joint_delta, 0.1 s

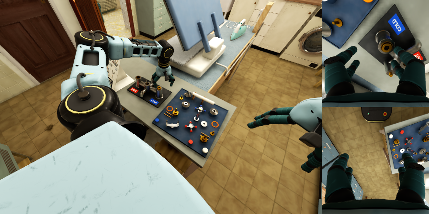R joints 107 21 -87 99 107 -96 -11, 411 -18 332, 0 0 -100, 0 100 0, 112, tips 19 -66 131, 19 66 131, -19 66 131, -19 -66 131. L joints 87 80 -104 85 88 -72 -20, 442 515 105, 1 5 -100, -90 44 1, 78, tips 19 47 131, 19 -47 131, -19 -47 131, -19 47 131. Torso joints 762. Base. Head 54 53. Camera 97 62 633, 35 48 -81, 81 -59 0

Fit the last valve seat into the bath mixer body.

L499481509484521491411499t500500500i500500500m500500500r500500500 B500500500
